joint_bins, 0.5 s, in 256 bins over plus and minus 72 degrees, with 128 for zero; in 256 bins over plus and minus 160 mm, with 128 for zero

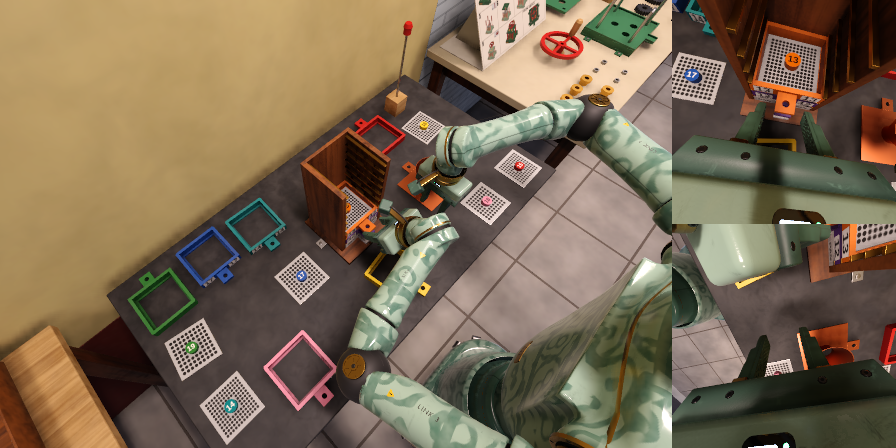R joints 93 32 -85 98 121 -113 16, 507 -128 156, 0 0 -100, 100 -3 0, 42. L joints 75 13 -80 98 60 -107 112, 572 2 116, 65 -1 -76, -3 -100 -1, 50. Torso joints 268. Base. Camera 355 352 895, 34 -33 -88, -71 -70 -1

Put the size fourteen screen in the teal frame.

128 128 128 128 128 128 128 98 124 159 130 148 126 141 117 115 128 128 128 128
